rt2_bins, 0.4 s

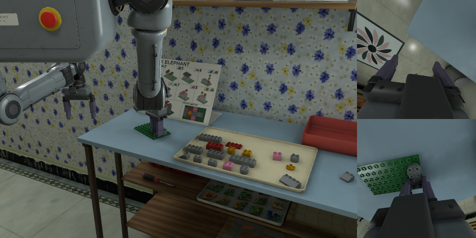R 523 -177 26, 0 0 -100, -72 -69 0, 30. L 446 126 130, 0 0 -100, 0 -100 0, 94. Base. Camera -779 -378 626, 92 7 -38, 8 -100 -1

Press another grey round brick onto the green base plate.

0 129 128 128 128 128 128 147 128 128 128 128 128 128 0 128 128 128
